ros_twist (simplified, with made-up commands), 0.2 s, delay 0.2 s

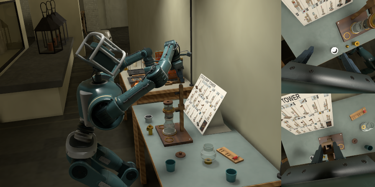R 504 10 363, 27 1 -96, 2 -100 0, 31. L 400 277 269, 20 -15 -97, -61 -79 0, 92. Base. Camera 49 -1575 897, 12 93 -35, 99 -16 -7

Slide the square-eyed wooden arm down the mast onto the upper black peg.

right_twist: {linear: {x: 0.000, y: 0.000, z: -0.050}, angular: {x: 0.00, y: 0.00, z: 0.00}}
right_gripper: {position: 0.001}
left_twist: {linear: {x: 0.000, y: 0.000, z: 0.000}, angular: {x: 0.00, y: 0.00, z: 0.00}}
left_gripper: {position: 0.092}
cmd_vel: {linear: {x: 0.000, y: 0.000}, angular: {z: 0.00}}
